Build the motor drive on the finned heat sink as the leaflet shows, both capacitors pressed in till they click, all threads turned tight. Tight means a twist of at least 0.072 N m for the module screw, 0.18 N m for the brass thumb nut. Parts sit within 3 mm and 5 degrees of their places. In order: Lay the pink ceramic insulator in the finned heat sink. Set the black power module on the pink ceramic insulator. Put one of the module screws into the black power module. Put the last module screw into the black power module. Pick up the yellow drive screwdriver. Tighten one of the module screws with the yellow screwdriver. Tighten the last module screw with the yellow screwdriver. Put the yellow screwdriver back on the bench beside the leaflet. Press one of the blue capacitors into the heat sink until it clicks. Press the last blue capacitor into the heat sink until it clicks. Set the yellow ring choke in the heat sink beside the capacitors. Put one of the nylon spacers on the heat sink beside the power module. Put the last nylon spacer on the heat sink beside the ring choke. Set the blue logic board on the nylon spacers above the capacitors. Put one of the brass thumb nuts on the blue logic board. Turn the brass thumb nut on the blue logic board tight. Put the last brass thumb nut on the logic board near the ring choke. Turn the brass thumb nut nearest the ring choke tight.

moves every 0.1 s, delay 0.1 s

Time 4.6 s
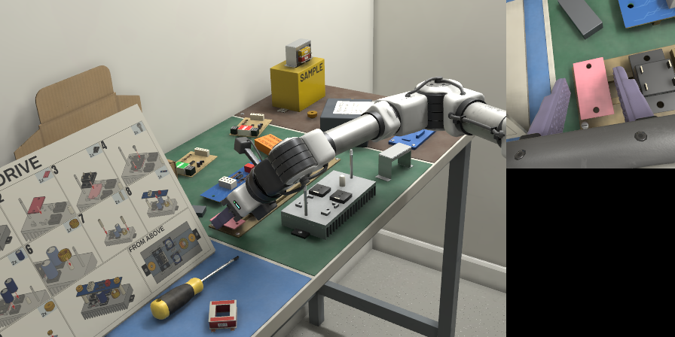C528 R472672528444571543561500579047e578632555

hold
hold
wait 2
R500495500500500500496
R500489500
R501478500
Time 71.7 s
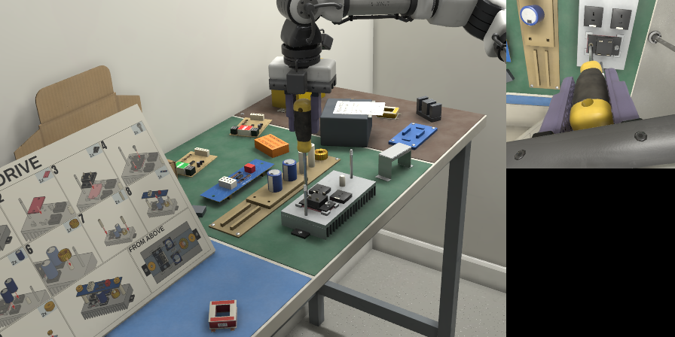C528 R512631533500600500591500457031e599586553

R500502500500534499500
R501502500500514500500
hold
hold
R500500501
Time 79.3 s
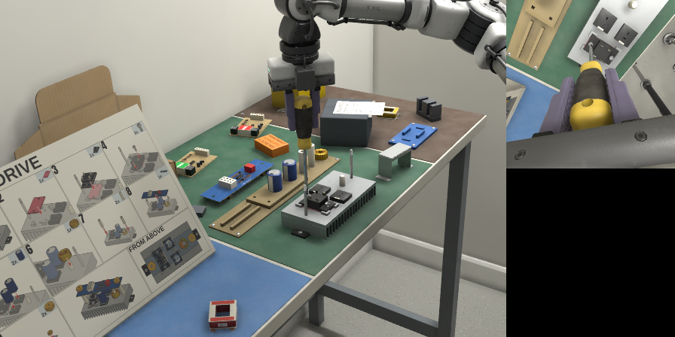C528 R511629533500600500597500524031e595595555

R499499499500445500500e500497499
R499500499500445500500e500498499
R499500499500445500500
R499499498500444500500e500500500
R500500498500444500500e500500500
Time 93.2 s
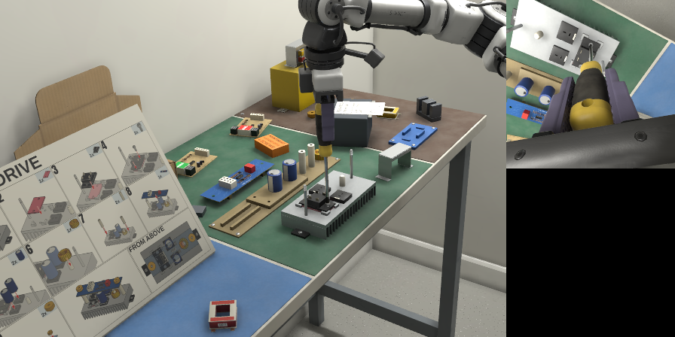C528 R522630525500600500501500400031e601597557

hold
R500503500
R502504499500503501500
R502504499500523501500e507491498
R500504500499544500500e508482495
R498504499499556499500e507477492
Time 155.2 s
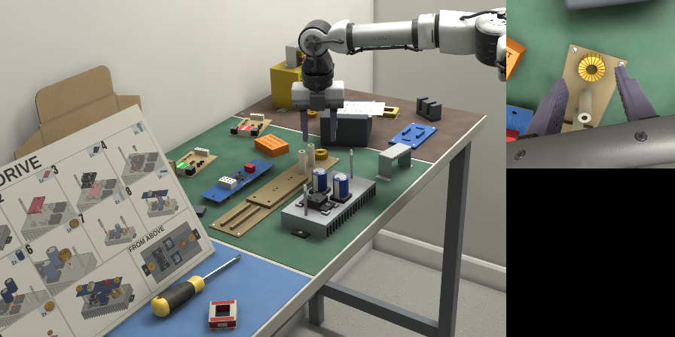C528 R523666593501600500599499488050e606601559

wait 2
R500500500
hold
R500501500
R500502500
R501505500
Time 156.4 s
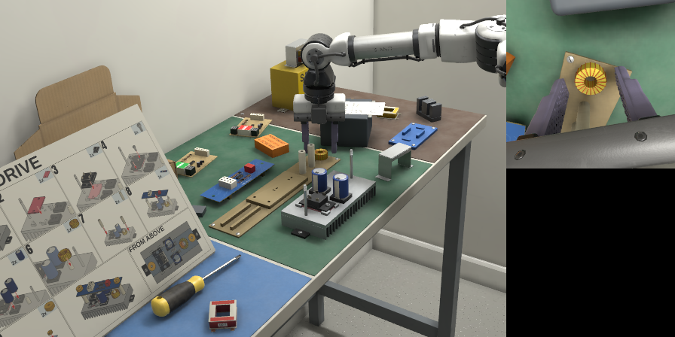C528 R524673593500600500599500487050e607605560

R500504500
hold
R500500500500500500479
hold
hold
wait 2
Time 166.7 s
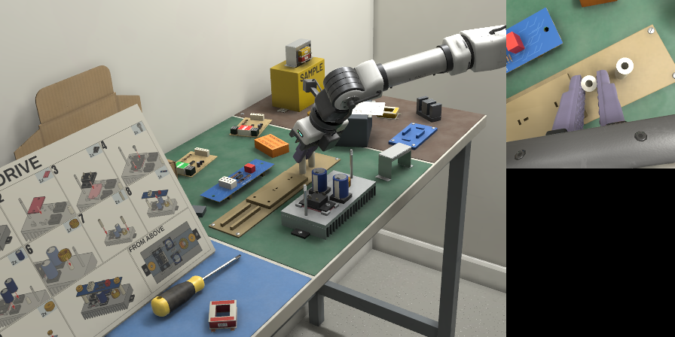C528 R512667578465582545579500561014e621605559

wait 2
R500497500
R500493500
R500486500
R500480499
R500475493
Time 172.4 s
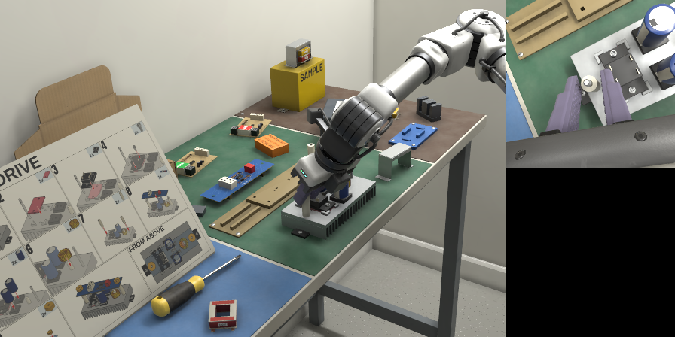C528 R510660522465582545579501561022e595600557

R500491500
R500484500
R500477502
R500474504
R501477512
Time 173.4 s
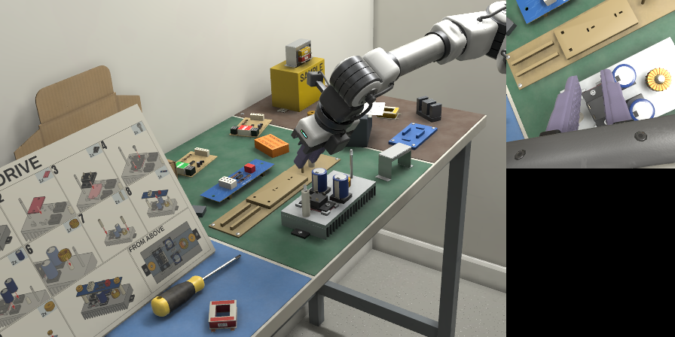C528 R512648538465582545579501561022e608598558

R506511550
R506511550
R505511551501500500503
R505512551
R505511550
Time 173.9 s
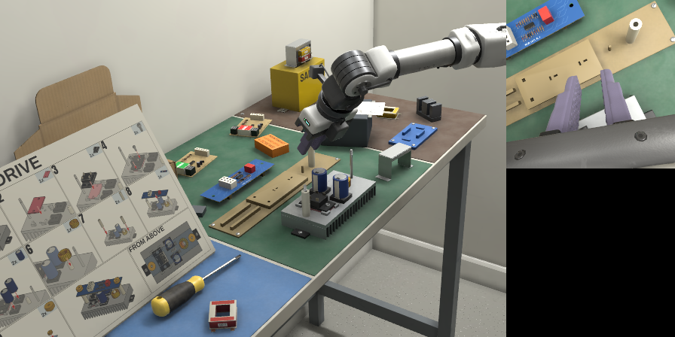C528 R515654564465582545579500561022e622605559

R506511547
R505508539
R503506527
R501503515
R500501506
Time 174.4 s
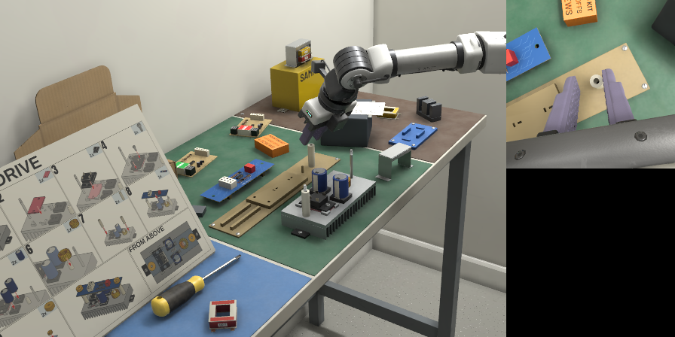C528 R517659583465582545579500561025e627610559

hold
hold
R500502500
R500505500
R501509500
R501513500
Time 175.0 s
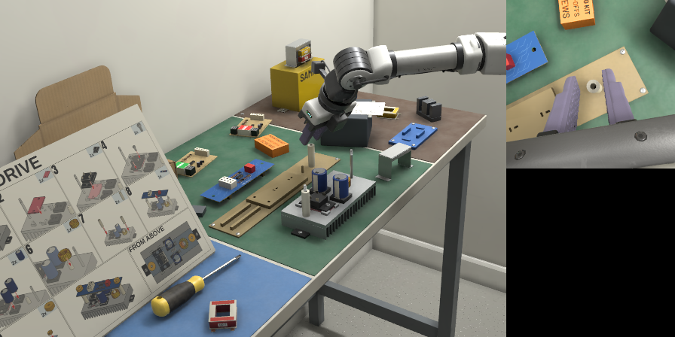C528 R517660585465582545579500561025e627611559

R501514500
R500513500
R500509500
R500506500
hold
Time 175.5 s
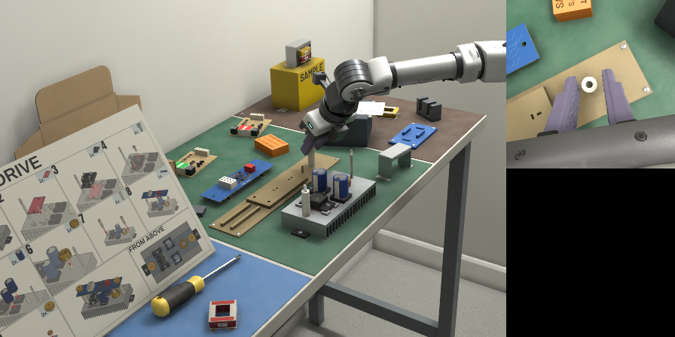C528 R517666585465582545579500561025e628614560

hold
R500500500500500500484
hold
hold
hold
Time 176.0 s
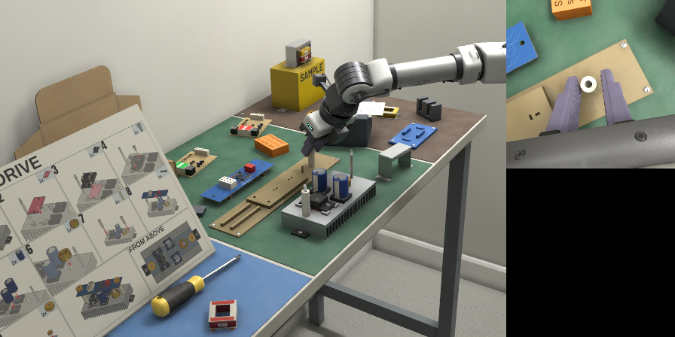C528 R517667585465582545579500561015e628615560

hold
hold
R500496500500500500496
R500492500500500500505
R500485500
R500479499
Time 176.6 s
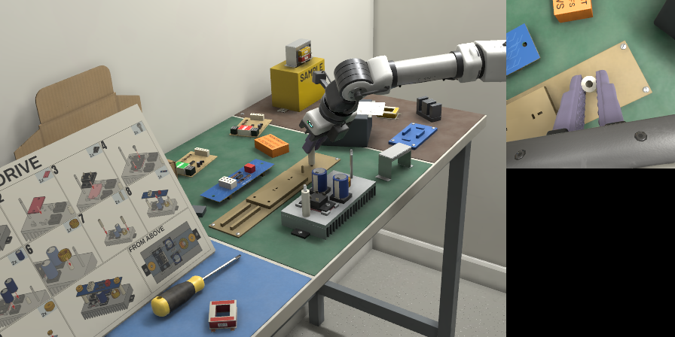C528 R517665585465582545579500561013e628614560

R504472493
R509470485
R516471473
R522474463
R526476458
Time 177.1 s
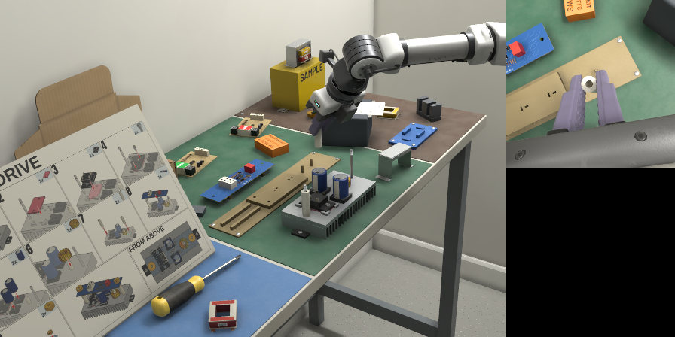C528 R522651577465582545579500561013e631607558

R526477457
R524481459
R521486464
R515493475
R508499486
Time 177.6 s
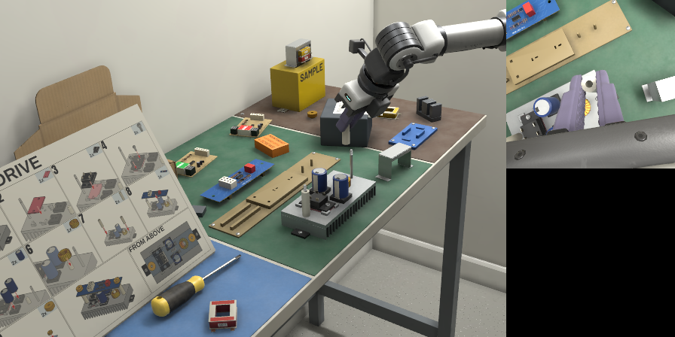C528 R534641557465582546579500561013e641599553

R503502495
hold
hold
hold
R500502500
R500503501
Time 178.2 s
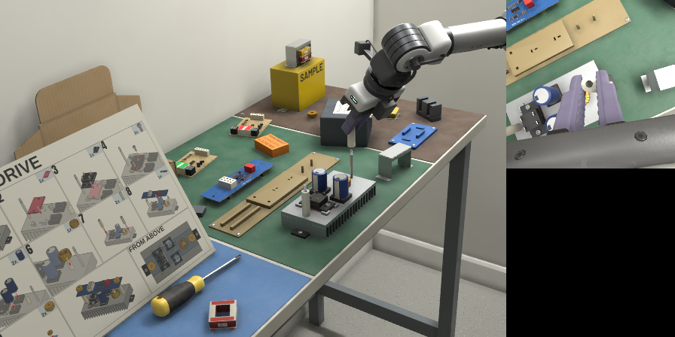C528 R535641555465582545579500561013e642599553

R500505501499500499500
R500506501
R500508501
R500507500
R500505500
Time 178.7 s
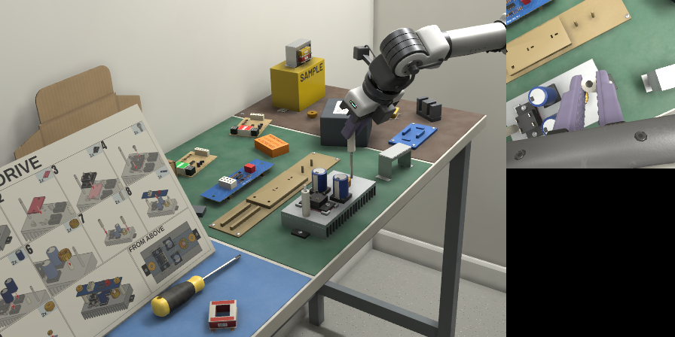C528 R535644555466583545579500561013e642600553

R500503500
R500502500
hold
hold
R500503500
R500507500
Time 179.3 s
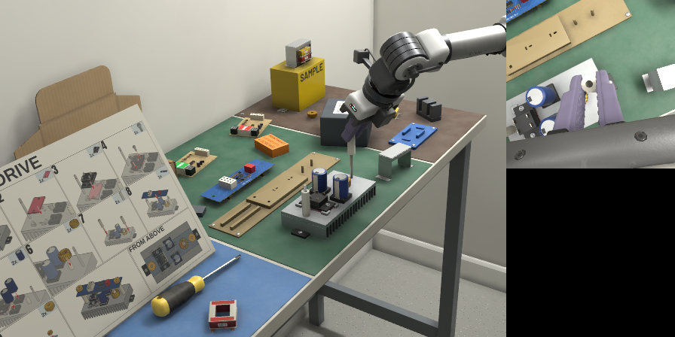C528 R535645555466583545579500561013e642601553

R500514500
R500519500
R500521500
R500521500
R501518500
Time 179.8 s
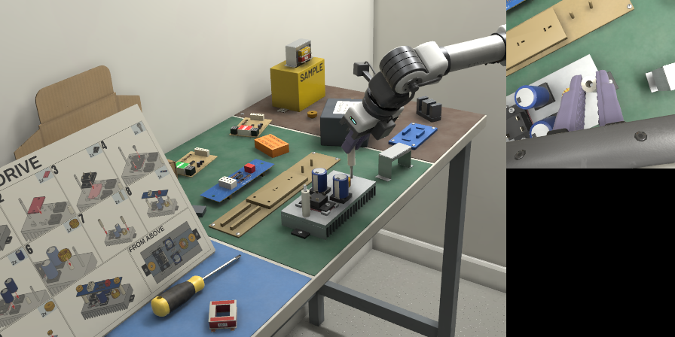C528 R535653555466583545579500561013e642604554

R501514500
R500509500
R500506500
hold
hold
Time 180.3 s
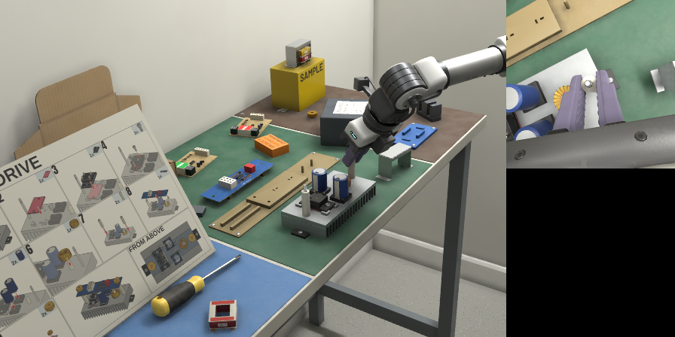C528 R535659555466583545579500561013e642607555

hold
R500500500500500500510
R500500500500500500509
hold
hold
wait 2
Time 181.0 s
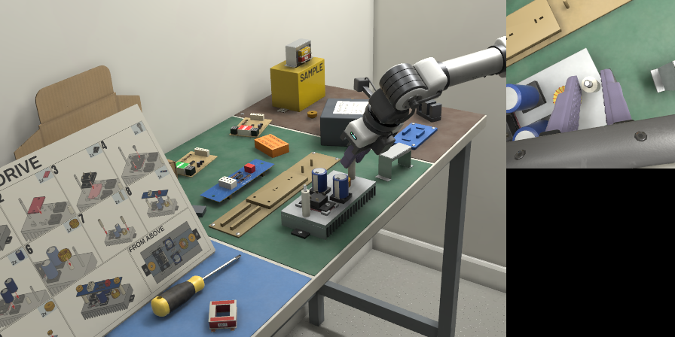C528 R535659555466583545579500561022e642607555

R500498500
R500495500
R500489500
R500482500
R499474499
R497468499
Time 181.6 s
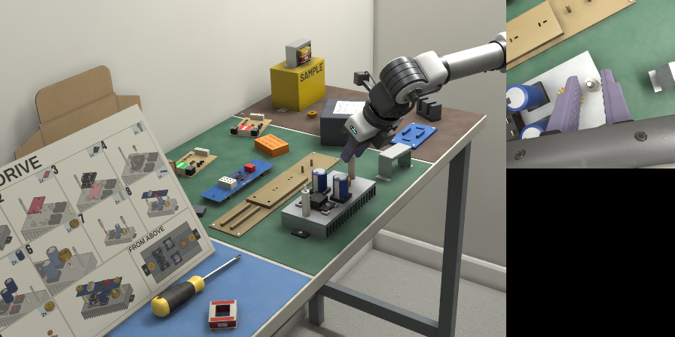C528 R535655555466583545579500561022e642605555

R490468495
R480475490
R467485484500500500503
R457494480
R451498476501500500506
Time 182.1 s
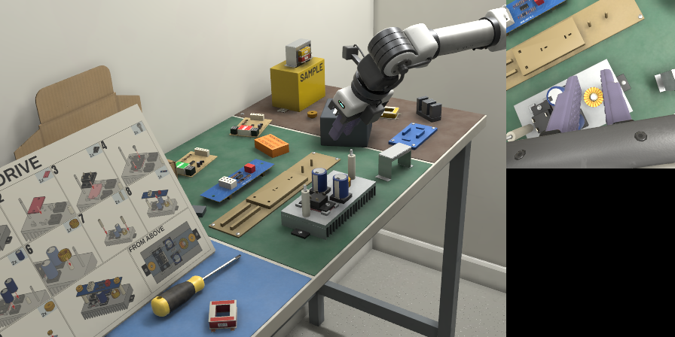C528 R528642551466583544579500561022e633597555

R450500475
R451500476500500501508
R453500477
R460499480
R471499486
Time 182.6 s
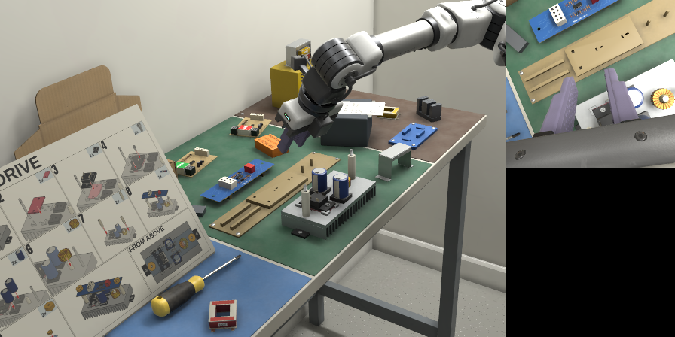C528 R503642539466583545579500561030e602592556

R484500492
R494500497
hold
hold
B501498500
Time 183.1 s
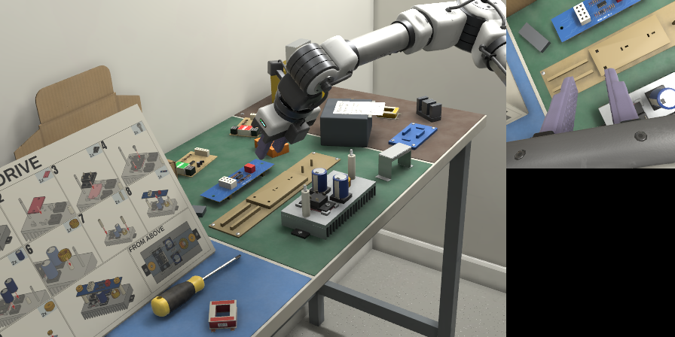C528 R494641535466583545579500561030e593592554

B506493500
B512485500
B519477500
B524470500
B529465500
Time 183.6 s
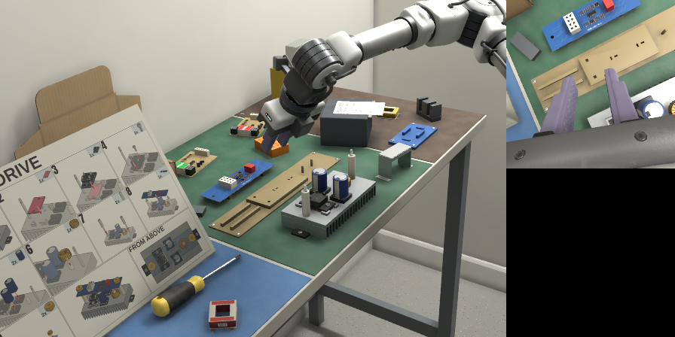C528 R497641541466583545579500561030e595592560

B532462500
B533460500
B533459500
B532460500
B530464500
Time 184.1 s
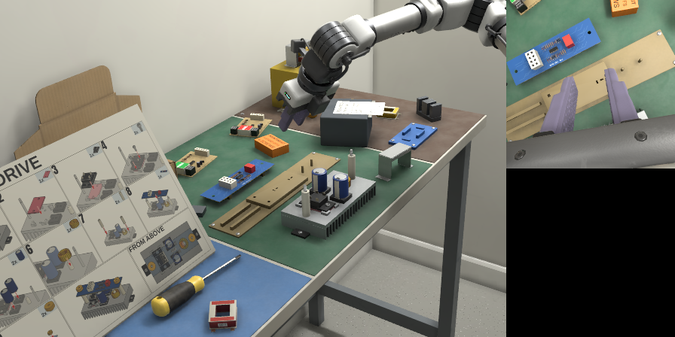C528 R507641568466583545579500561030e604592584

B526469500
B521475501
B514481501
B508489500
hold
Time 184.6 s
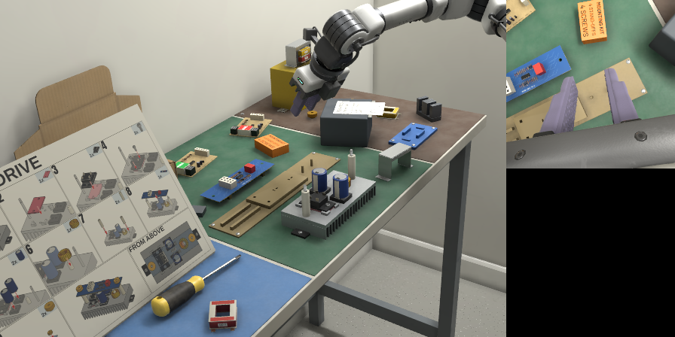C528 R513642584465583544579500561030e611592602

hold
hold
hold
hold
hold
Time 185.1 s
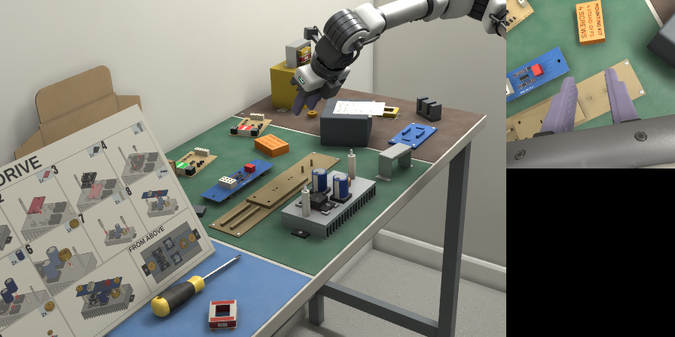C528 R514641584465583544579500561030e612592603

hold
R494503497500499500500
R486508493500498500500
R474515487500495500500
R464520482500494500500
R458522479500493500500
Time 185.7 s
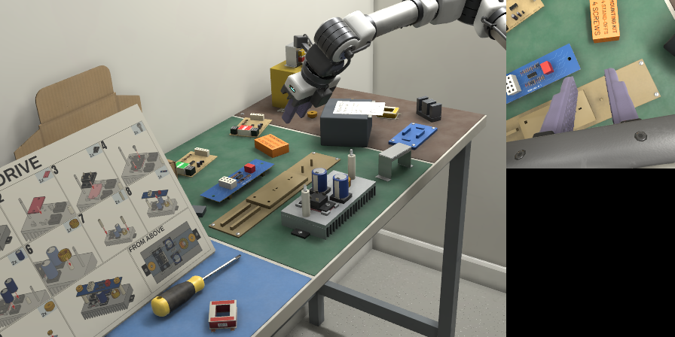C528 R506646581464583543576500564030e607593602

R455523478500492501500
R455524477500491501500
R455525477501492501500
R456524478501492501500
R459522479500493501500
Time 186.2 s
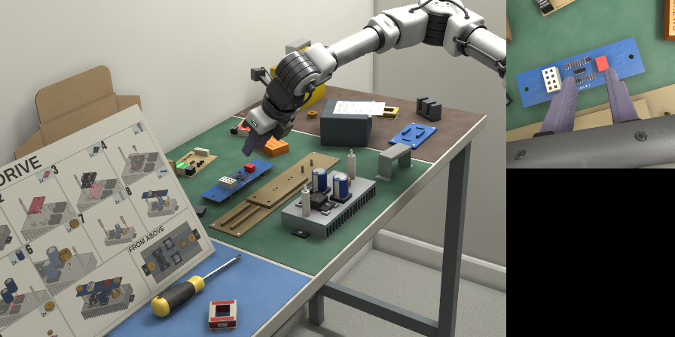C528 R483658569458582538567500574030e586601596

R469516484500494500500
R479510489500496500500
R490504495
hold
hold
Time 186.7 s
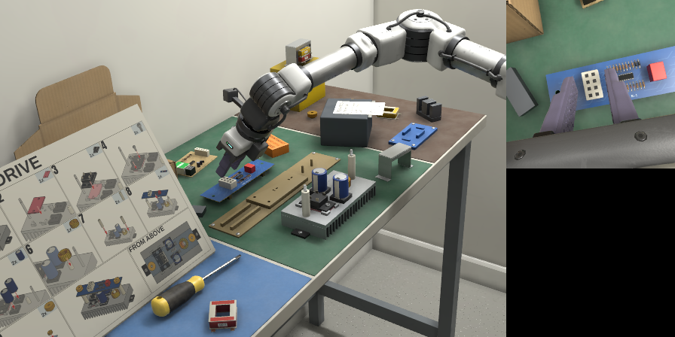C528 R472664563456582535562500579030e574607589

R500500501
hold
R500502500
R500505500
R499509500500499501500
R499511500
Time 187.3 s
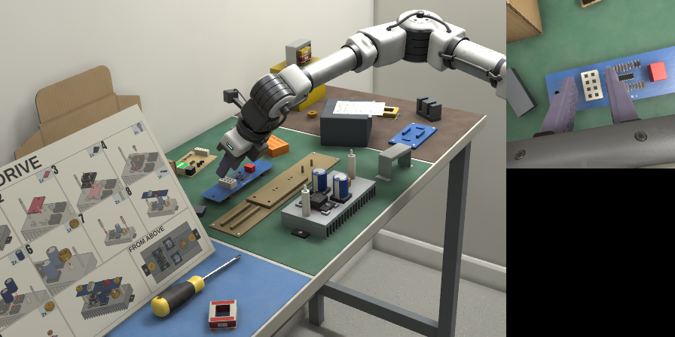C528 R472665563455582535562500579030e574608589

R499512500
R499511500
R500509500
R500506500
hold
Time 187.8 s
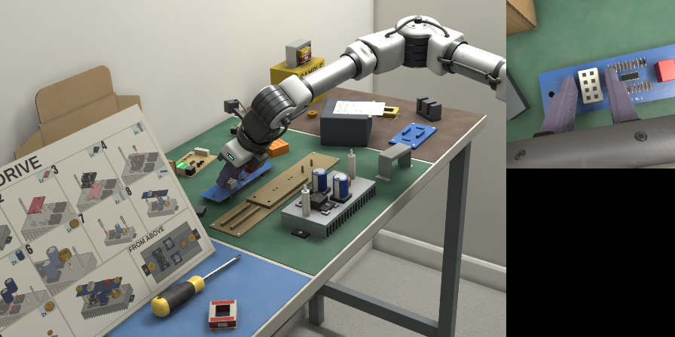C528 R471671563454582535561500579030e574611590

hold
R500500500500500500483
hold
hold
hold
hold
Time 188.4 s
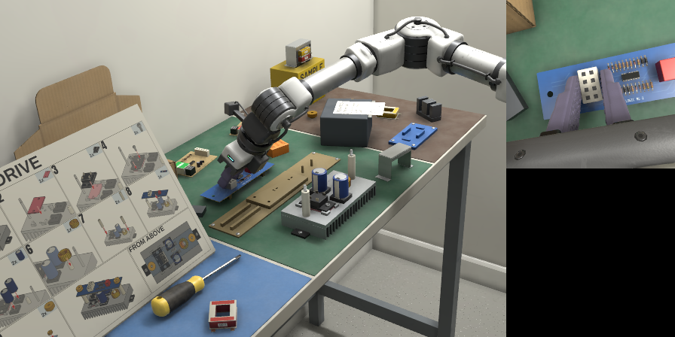C528 R471672563454582535561500579019e574611590

hold
hold
R500500500500500500493
R500500500500500500504
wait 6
R500496500
R501492500
R505484498
R510477493
R521474485
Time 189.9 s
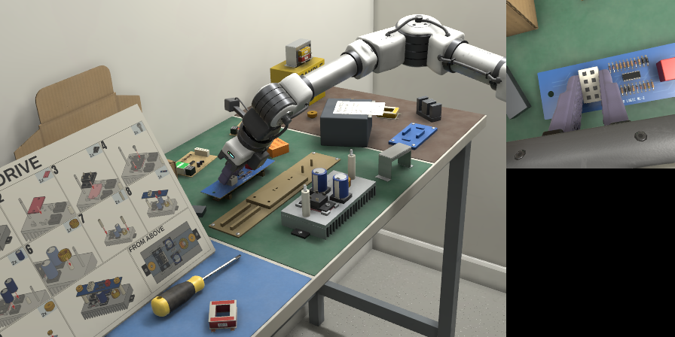C528 R471669563454582535561500579019e575609590

R532477478
R540480473
R543482471
R544483470
R545483470
